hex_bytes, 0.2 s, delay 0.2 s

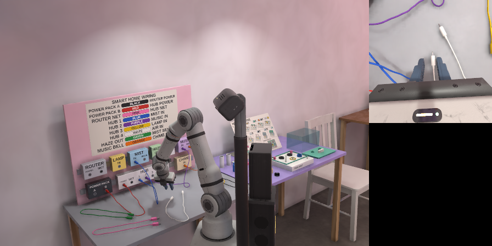R -139 850 1857, 17 87 47, 94 0 -33, 26. Base. Camera 1691, -1 25 97, 100 6 0

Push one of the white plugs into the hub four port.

7F6801815800800800C34800800800
